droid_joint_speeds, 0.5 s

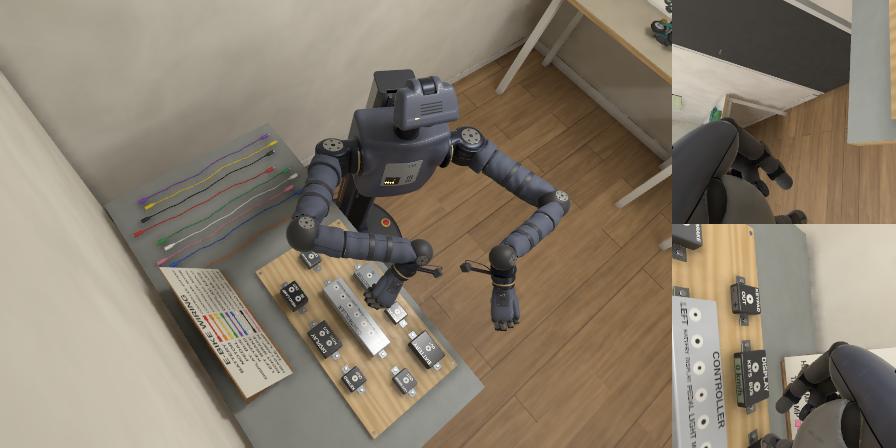R joints 110 29 -98 107 77 -115 84, 489 -177 198, -28 -40 -88, 91 -41 -10, 10, tips 15 29 124, 15 64 125, 6 44 74, -10 40 66, -21 39 60. L joints 93 43 -83 105 48 -78 32, 630 192 197, 29 38 -88, -90 41 -12, 10, tips 15 -29 125, 15 -64 125, 6 -44 74, -10 -40 66, -22 -39 59. Torso joints 642. Base. Camera 812 -506 1448, -41 19 -89, 19 97 12

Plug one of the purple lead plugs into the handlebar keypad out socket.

[0.00, 0.00, 0.00, 0.01, 0.00, 0.00, 0.01, 0.90, 0.000, 0.000, 0.000, 0.000, 0.000, 0.000, 0.000, 0.000, 0.000, 0.000, 0.000, 0.000, 0.000, 0.000, 0.000, 0.00, -0.01, 0.00, 0.00, 0.00, 0.00, 0.00, 0.90, 0.000, 0.000, 0.000, 0.000, 0.000, 0.000, 0.000, 0.000, 0.000, 0.000, 0.000, 0.000, 0.000, 0.000, 0.000, 0.000, -0.002, 0.000, -0.411]
